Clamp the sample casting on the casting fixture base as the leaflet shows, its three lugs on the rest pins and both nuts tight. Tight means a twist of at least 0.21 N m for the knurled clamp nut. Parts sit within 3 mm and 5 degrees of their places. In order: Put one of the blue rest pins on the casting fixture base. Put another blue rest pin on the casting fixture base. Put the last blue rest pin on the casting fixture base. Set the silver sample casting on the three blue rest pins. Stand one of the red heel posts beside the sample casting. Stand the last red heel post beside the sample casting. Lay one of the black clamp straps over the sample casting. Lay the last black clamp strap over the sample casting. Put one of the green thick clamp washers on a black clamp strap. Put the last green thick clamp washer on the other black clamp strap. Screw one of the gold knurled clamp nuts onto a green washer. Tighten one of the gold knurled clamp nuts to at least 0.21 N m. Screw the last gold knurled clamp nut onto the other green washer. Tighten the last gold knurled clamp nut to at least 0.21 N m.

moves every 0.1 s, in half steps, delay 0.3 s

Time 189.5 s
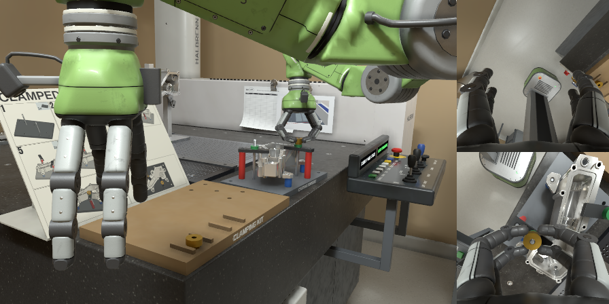C512 R549547522501598481400500493009t519488631i518513631m482513631r482487631e589501470 L473530337500600500491500600126t518574647i518426647m482426647r482574647e548486345

Rt500504498i500495497m500495497r500505497
Rt500511494i500486490m500486490r500515490
Rt500518488i500477481m500476482r500524481
Rt500517489i500476481m500477483r500524482
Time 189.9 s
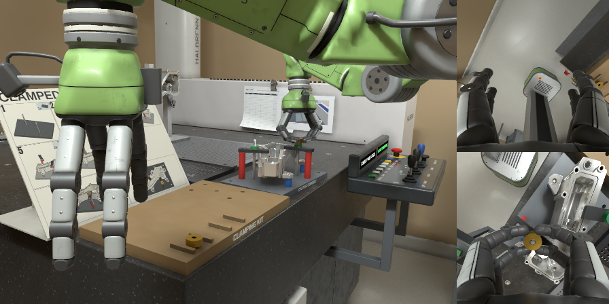C512 R549547522501598481400500493007t519486631i518510631m482510631r482490631e589501471 L473530337500600500491500600126t518574647i518426647m482426647r482574647e548486345

Ri500478483
Rm500478484
R502496499500508500500t500515490i500477482m500477483r500523483
R502496499500548500500i500478482m500476483r500524482
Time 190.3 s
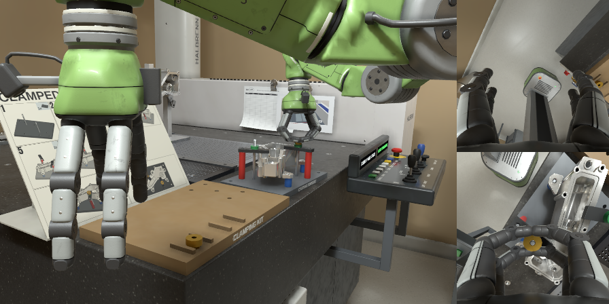C512 R549547522501598481400500493000t519494628i518505628m482505628r482495628e589501470 L473530337500600500491500600126t518574647i518426647m482426647r482574647e548486345

R502498499500594500500t500515489i500477481m500476482
R502498499498614501500m500475481r500524481
R502498499498618501500t499517488i500478480m500474480r500524480
R504500498498618501500t499517487i500477479
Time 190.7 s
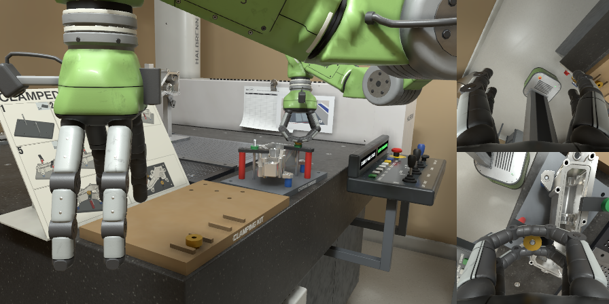C512 R549547522497598482402500518000t519494629i518502630m482506629r482496629e590502470 L473530337500600500491500600126t518574647i518426647m482426647r482574647e548486345

R504500498498618501500m500473479r500524479
R502500499498620501500t500518486i500478478m500472478
R502500495499614503500t500517488i500480481m500474481r500520481
R501500497501570502500m500474482r500520482
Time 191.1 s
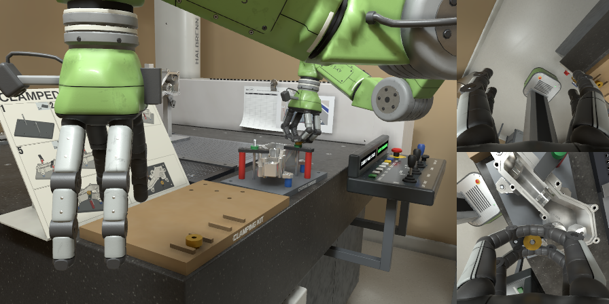C512 R549546523484598491451500587000t518493631i518501631m482507630r482499630e594510466 L473530337500600500491500600126t518574647i518426647m482426647r482574647e548486345

R501500497498526501500t500515489i500482483m500475483r500518483
Ri500483484m500476484r500517484
R500500496t500512492i500487488m500481489r500513489
hold
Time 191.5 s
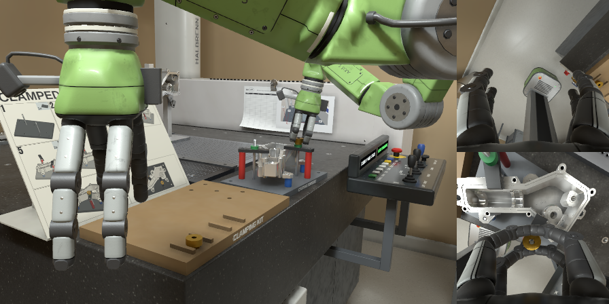C512 R549546523482598503513499599000t519494631i518501631m482507631r482499631e597514460 L473530337500600500491500600126t518574647i518426647m482426647r482574647e548486345

Rt500506495i500494492m500487493r500506493
R500498496t500496499i500507497m500500498r500494498
Rt500489499i500516499m500509500r500485500
Rt500488501i500518500m500510501r500483501
Rt500490501i500516501r500483502
Rt500496500i500507501r500488501
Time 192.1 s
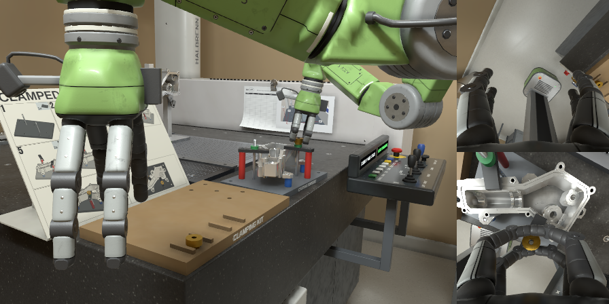C512 R549547523482598503514500599000t519492630i518504630m482508629r482497629e597514460 L473530337500600500491500600126t518574647i518426647m482426647r482574647e548486345

Rt500499500i500501501r500497501
Ri500498500r500502500
R499490498t500501500
R498474496500498500500
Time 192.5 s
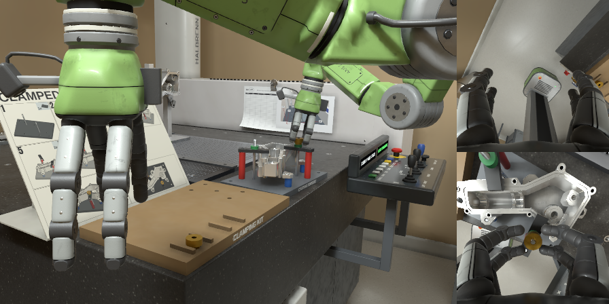C512 R549546523482598503514500599024t519481631i518520630m482518630r482479630e597514460 L473530336500600500491500600126t518574647i518426647m482426647r482574647e548486345

R483462481502490499500
R456460460504478498500
R435470441505466498500
R425486432507458495500
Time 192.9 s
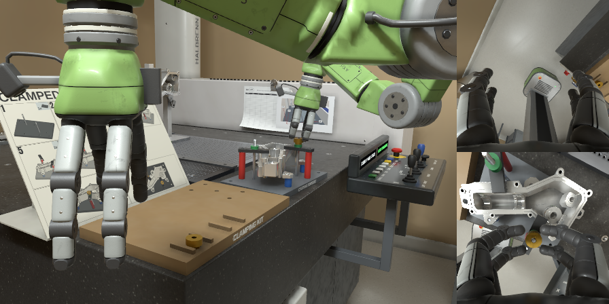C512 R547541521482598503511499599021t519482631i518518630m482518630r482481631e596513461 L473530337500600500491500600126t518574647i518426647m482426647r482574647e548486345

R421496430507450495500
R419500430507444497500
R420498428509438496500
R422498427508434494500
